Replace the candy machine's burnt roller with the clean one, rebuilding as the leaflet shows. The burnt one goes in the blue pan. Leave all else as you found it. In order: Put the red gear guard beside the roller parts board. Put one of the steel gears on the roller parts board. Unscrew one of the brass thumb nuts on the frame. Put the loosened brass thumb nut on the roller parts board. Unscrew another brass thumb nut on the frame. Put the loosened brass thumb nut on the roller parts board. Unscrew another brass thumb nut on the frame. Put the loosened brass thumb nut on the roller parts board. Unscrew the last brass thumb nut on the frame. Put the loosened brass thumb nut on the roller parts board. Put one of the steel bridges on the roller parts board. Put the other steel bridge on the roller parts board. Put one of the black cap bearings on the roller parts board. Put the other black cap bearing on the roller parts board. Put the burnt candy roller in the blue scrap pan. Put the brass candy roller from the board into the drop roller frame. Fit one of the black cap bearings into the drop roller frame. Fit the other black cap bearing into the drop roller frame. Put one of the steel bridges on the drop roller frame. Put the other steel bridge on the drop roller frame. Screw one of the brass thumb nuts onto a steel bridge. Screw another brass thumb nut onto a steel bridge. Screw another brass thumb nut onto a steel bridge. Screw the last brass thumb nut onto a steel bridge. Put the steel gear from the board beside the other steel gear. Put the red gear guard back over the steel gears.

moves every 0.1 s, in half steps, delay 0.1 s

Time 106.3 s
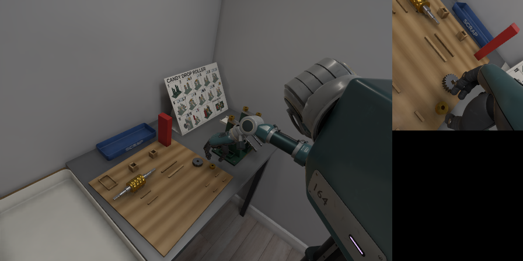C537 R538655415500600501406500535033t515523624i524570625m506570626r490541559l478540553e617603350

R528390524500570500500e534464509
R529384526500578500500r500500504l500500502e510488506
R529386529500580500500l500500502
R533398534500578500500r500500502
R547428546500576500500
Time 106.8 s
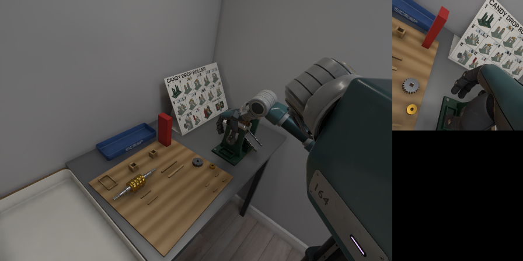C537 R546627422500600501445499583034t515522624i524571625m507572626r490541565l479540559e622599350

R562456560500576500500l500499501
R577482574498578499500
R585494583498580499500
R591500586498580499500
R591502586500580500500
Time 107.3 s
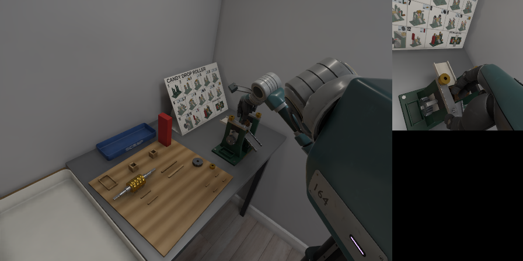C537 R564618439500600501509499600035t515522624i524571625m507572626r490540566l478539560e614604357

R588502583501578498500
R580502578499572497500
R566502565499560497500e473492561
R552506550500548500500
R535520530501532498500
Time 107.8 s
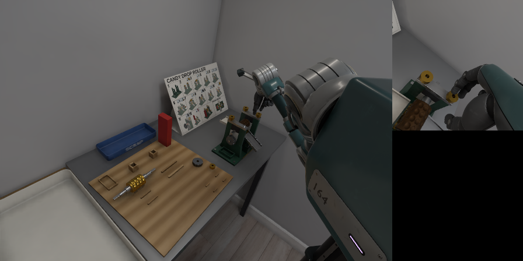C537 R585619459500600501567499575035t515522624i524571625m507572626r490540566l478539560e605605372

R517534515501518498500
R504538505
R500534500
R498520499
hold
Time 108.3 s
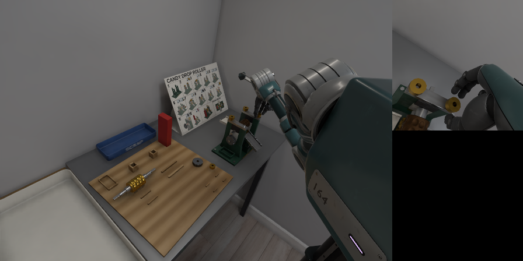C537 R588626462501600501572499569035t515522624i524571625m507572626r490540566l478539560e603607371

R499500497500500500500
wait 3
R487498487m500499500
R475496483t500505499i500498499m500497499r500500499l501500499
R463496504t500502500i500499500m500498500r499500500l501500500
R455498525t500504500i500497500m500496499l500500499
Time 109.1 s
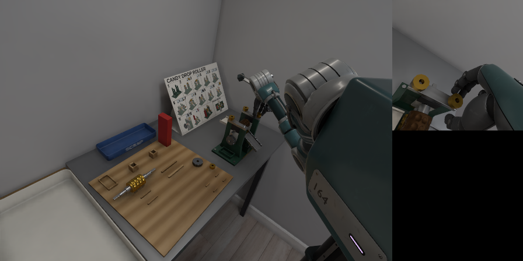C537 R586626460501600502572498569034t515523624i524572625m507572626r490540566l479539560e602607371

R448498513t501508498i499494499m500492497r500500497l500501498
R456498481t501512497i499494499m500489497l501500497e489502507
R494496459t500496500i500501500m500499500r500500501l500500501
R533498452t499492502m500503502r500500502l500500502
R553500450i501504501r500500502l500500502
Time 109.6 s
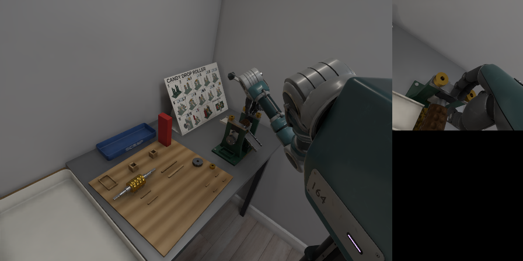C537 R577626460501600502572498569019t516532622i523566625m507566624r490540564l479539557e599608373

R562504451m499508503r500500501
R557506483m499510503
R544504517i500507501m500503500
R503502539i500503500m500500499
R466498542
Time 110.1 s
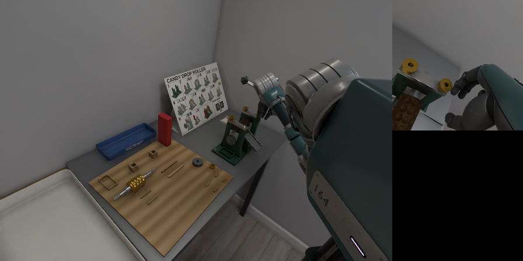C537 R590626453500600501572499569032t515524624i524570625m506572626r490540566l479539559e606608365

R444498544i500499500m500499500
R443496541
R448498513i500496500e476496532
R458498480i500499500m500494499
R497498459
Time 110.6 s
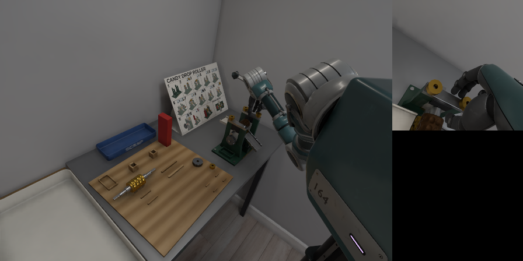C537 R580626464501600501572499569032t515524624i524570625m506572626r490540566l479539559e599607376

R533498452
R554500448
R563502449m499505501
R556506480m499508503
R545506515i500507501m500503501
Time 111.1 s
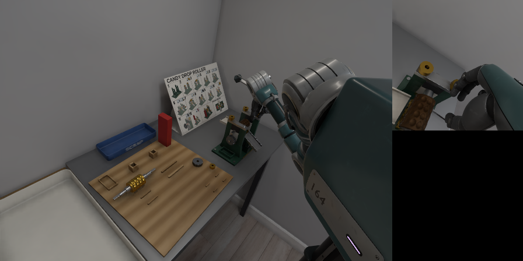C537 R584625453501600502572498570027t515524624i524564624m506568625r490540566l479539559e604609366

R504502540m499500500
R466498542i500501500m500499499e479490551
R444496544e471490557
R444496539i500496500
R448498513i500496500m501497500
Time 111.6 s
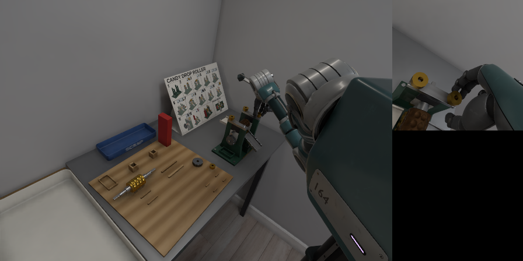C537 R586626460501600501573499569034t515524624i524573626m506573626r490540566l479539559e603607372

R458500480i500499500m501494499
R495498457m500498500
R533498452
R553500450
R563502449m498505501
